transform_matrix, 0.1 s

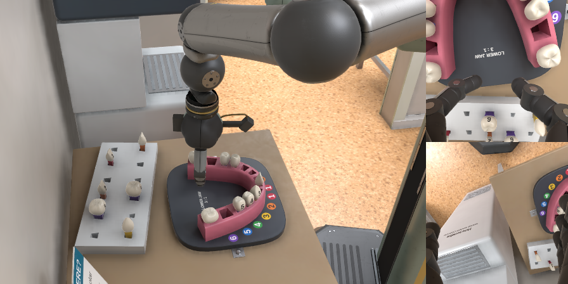R 337 -1 271, 0 0 -100, 0 100 0, 126, tips 0 -75 145, 23 74 147, 0 74 147, -23 74 147. L 469 282 116, 1 0 -100, -8 100 0, 32, tips 0 26 144, 23 -97 134, 0 -24 147, -23 -99 133. Camera 364 1017 790, 9 -77 -63, -99 -12 2
right matrix: -1.000 0.001 -0.002 0.337 0.001 1.000 -0.002 -0.001 0.002 -0.002 -1.000 0.271; gripper: 0.126; thumb: 0.000 -0.075 0.145; index: 0.023 0.074 0.147; middle: 0.000 0.074 0.147; ring: -0.023 0.074 0.147
left matrix: -0.996 -0.084 0.009 0.469 -0.084 0.997 -0.002 0.282 -0.009 -0.003 -1.000 0.116; gripper: 0.032; thumb: 0.000 0.026 0.144; index: 0.023 -0.097 0.134; middle: 0.000 -0.024 0.147; ring: -0.023 -0.099 0.133

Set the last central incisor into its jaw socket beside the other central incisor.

right matrix: -1.000 0.000 -0.003 0.337 0.000 1.000 -0.002 -0.001 0.003 -0.002 -1.000 0.271
left matrix: -0.955 0.296 0.007 0.517 0.296 0.955 -0.007 0.262 -0.008 -0.004 -1.000 0.116; gripper: 0.033; thumb: 0.000 0.026 0.145; index: 0.023 -0.103 0.129; middle: 0.000 -0.025 0.147; ring: -0.023 -0.102 0.129
